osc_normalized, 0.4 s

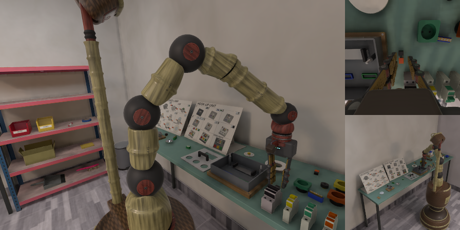R 490 -241 46, 0 0 -100, 2 -100 0, 30. Base. Camera -176 -474 484, 57 79 -23, 80 -60 -7

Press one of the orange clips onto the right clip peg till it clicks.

[-0.008, 0.017, -0.126, 0.007, -0.010, -0.035, 0.55, 0.000, 0.000, 0.000]
